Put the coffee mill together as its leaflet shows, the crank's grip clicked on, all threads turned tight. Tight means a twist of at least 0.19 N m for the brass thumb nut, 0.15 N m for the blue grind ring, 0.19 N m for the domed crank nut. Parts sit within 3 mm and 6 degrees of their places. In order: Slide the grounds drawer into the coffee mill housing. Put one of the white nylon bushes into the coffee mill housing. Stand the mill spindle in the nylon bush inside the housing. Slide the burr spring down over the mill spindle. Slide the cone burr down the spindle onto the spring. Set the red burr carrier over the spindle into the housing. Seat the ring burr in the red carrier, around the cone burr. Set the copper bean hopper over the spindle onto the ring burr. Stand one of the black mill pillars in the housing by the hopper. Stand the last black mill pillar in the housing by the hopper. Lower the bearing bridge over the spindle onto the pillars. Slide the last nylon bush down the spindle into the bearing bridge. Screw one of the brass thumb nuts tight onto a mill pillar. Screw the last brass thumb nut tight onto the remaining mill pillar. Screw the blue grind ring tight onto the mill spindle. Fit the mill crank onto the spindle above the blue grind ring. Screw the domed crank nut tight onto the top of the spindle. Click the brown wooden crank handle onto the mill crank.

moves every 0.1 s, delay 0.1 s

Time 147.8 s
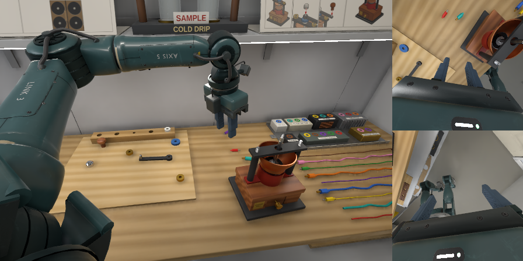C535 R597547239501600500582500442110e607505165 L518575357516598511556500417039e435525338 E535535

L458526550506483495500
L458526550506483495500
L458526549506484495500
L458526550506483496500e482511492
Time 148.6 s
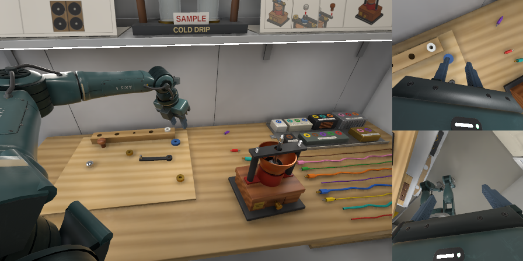C535 R597547239501600500582499442110e607505165 L479600403518591537590500456039e415539332 E535535

L474515531505490498500
L486508518503494499500
L495503507
hold
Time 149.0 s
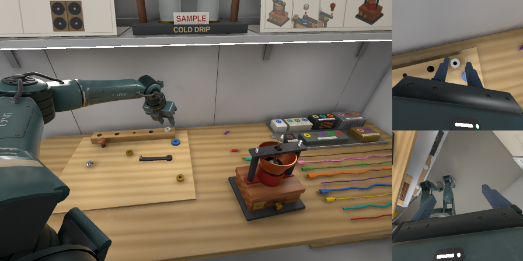C535 R597547239501600500582499442110e607505165 L469605414515589544595500468039e416541332 E535535

L501500500
hold
L501501500500500500494
L500504500
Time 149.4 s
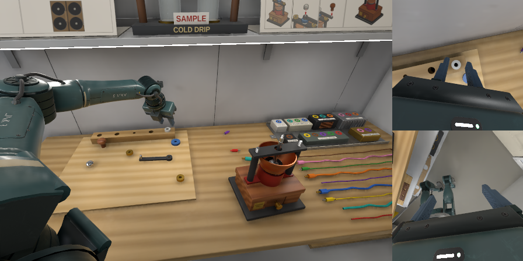C535 R597547239501600500582499442110e607505165 L469606415515588545595500469039e416541333 E535535

L500508500
L500514501
L501516501
L500513500
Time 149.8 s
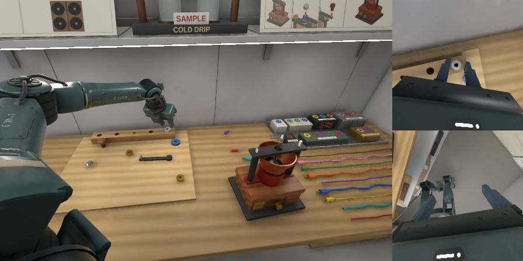C535 R597547239501600500582499442110e607505165 L469609415515588545595500469033e417542333 E535535

L500508500
hold
hold
hold
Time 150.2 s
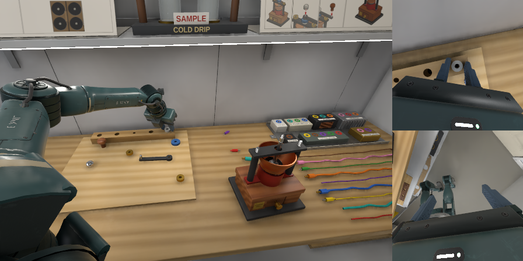C535 R597547239501600500582499442110e607505165 L469613415515588545595500469033e417544333 E535535

L500500500500500500467
hold
hold
hold
L501497500
